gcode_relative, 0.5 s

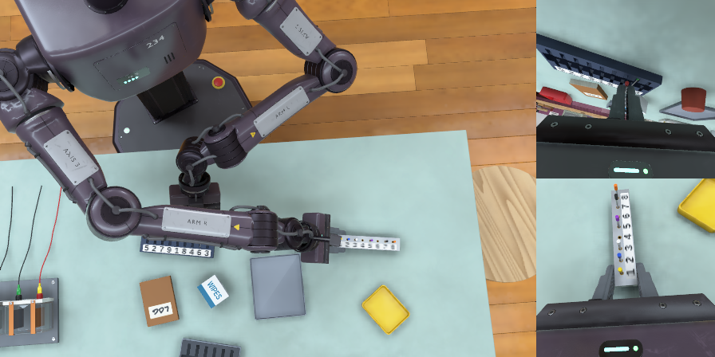R 620 198 20, 35 56 -75, 85 -53 0, 30. L 432 -88 41, 58 -39 -71, 40 90 -17, 2. Base. Camera 585 13 1332, -14 8 -99, 48 87 1

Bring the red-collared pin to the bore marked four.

T1 G91 G1 X-0.2 Y0.3 Z0.1 A0.0 B0.0 C0.0 S1.3
T2 G91 G1 X-23.7 Y93.1 Z25.7 A-17.4 B17.7 C22.9 S0.4
